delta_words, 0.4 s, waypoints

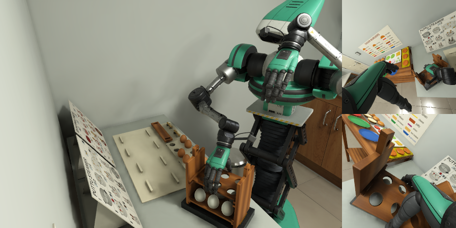R 170 687 772, 8 99 -9, -61 -2 -79, 96, tips 15 -23 118, 21 112 120, 4 111 123, -13 112 120, -27 103 103. L 316 318 774, 0 100 0, 66 0 75, 96, tips 15 12 123, 21 -106 124, 4 -106 125, -13 -107 122, -28 -104 102. Base. Camera 829, -2 44 90, 100 4 0

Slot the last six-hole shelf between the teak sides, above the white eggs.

R left 13 up 1 near 17 tipaway 0t497520505i500483504m501489501r501486504l499502498 L right 0 B500500500
